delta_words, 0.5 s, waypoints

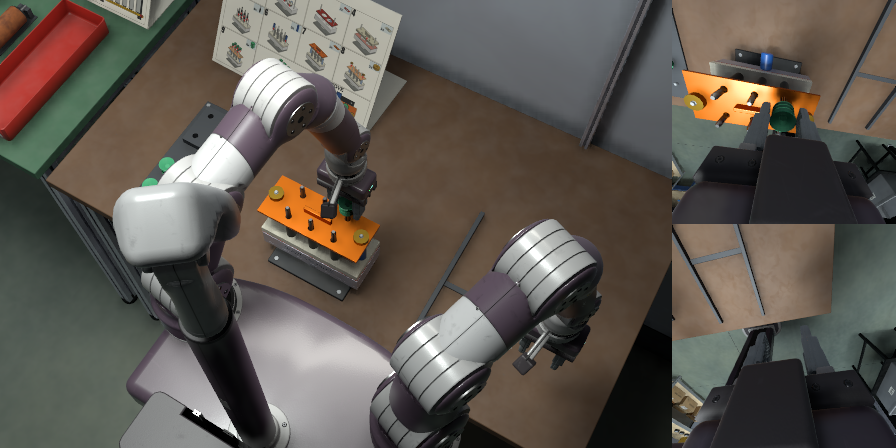R 296 1328 450, -1 100 -1, 86 0 -51, 46. L -21 1354 743, -1 100 0, 86 1 -51, 38. Base. Camera 1573, -3 89 46, 100 3 0

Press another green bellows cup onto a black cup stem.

L left 50 up 30 away 10 tipnear 1 tipright 1 B499500500
